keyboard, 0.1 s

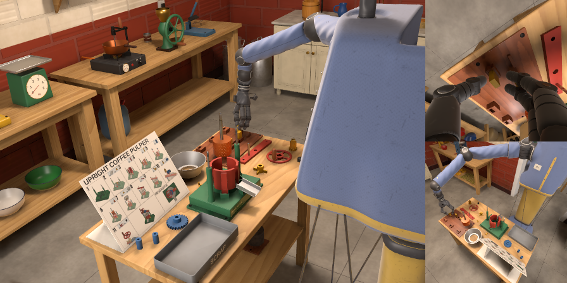R 77 998 2045, -15 97 -19, 37 -13 -92, 38, tips 0 -31 177, 15 30 178, -15 30 178. Base. Camera 1057, -3 47 88, 100 6 0

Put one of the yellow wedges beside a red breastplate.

> f1 s1 i3 e5 l2
